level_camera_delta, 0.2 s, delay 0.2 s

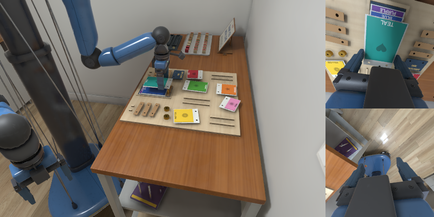R -342 536 320, 0 100 0, -75 0 -66, 94. L -23 555 870, 0 100 0, 23 0 97, 89. Base. Camera 626, -3 64 77, 100 5 0

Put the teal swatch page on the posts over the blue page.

R500500500 L500509501500500500495 B500500500
